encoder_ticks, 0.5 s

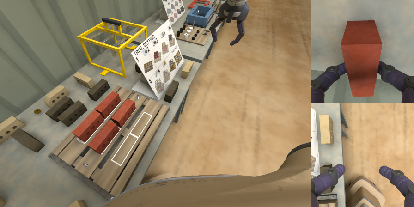R joints 126 22 -146 52 -76 34 -110, 515 -462 327, 13 -24 -96, -77 -64 6, 53, tips 0 -35 146, 0 35 147. L joints 77 55 -109 42 -51 -2 57, 429 681 47, 17 34 -93, -89 46 0, 34, tips 0 26 146, 0 -25 146. Torso joints 599. Base. Camera 88 -21 610, 57 -19 -80, -31 -95 0
3477,2303,388,2645,1179,2435,798,53,0,-35,146,0,35,147,2926,2672,803,2524,1470,2026,2693,34,0,26,146,0,-25,146,599,0,0,2048

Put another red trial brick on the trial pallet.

3477,2306,390,2648,1180,2433,799,52,0,-35,146,0,34,147,3002,2709,756,2616,1440,2007,2725,18,0,-7,131,0,19,122,600,0,0,2048
